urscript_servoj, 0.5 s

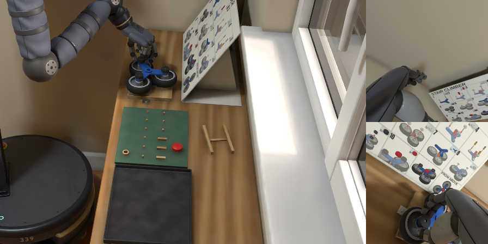R joints 4 14 -41 114 -19 -90 60, 425 -105 836, 0 0 -100, 94 -34 0, 25, tips 14 26 125, 24 67 126, 6 65 125, -10 42 56, -22 42 51. L joints 87 -7 -36 71 26 -115 41, 610 -23 1313, 0 0 -100, -100 0 0, 96, tips 15 12 123, 21 -106 124, 4 -106 125, -13 -107 122, -28 -104 102. Torso joints 782. Camera 110 -1605 1815, 24 74 -63, 97 -24 8
servoj([0.0649, 0.2518, -0.7117, 1.9880, -0.3321, -1.5621, 1.0553]) # right
rq_move(188) # right
set_thumb([0.014, 0.026, 0.125]) # right
set_index([0.024, 0.067, 0.126]) # right
set_middle([0.006, 0.065, 0.125]) # right
set_ring([-0.010, 0.042, 0.056]) # right
set_little([-0.022, 0.042, 0.051]) # right
servoj([1.5199, -0.1154, -0.6362, 1.2464, 0.4527, -2.0091, 0.7182]) # left
rq_move(0) # left
set_thumb([0.015, 0.012, 0.123]) # left
set_index([0.021, -0.106, 0.124]) # left
set_middle([0.004, -0.106, 0.125]) # left
set_ring([-0.013, -0.107, 0.122]) # left
set_little([-0.028, -0.104, 0.102]) # left
set_torso([0.782])

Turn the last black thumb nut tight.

servoj([0.0661, 0.2651, -0.7136, 1.9937, -0.3141, -1.5456, 1.0381]) # right
rq_move(160) # right
set_thumb([0.015, 0.022, 0.125]) # right
set_index([0.024, 0.072, 0.126]) # right
set_middle([0.006, 0.072, 0.125]) # right
set_ring([-0.010, 0.041, 0.063]) # right
set_little([-0.022, 0.040, 0.057]) # right
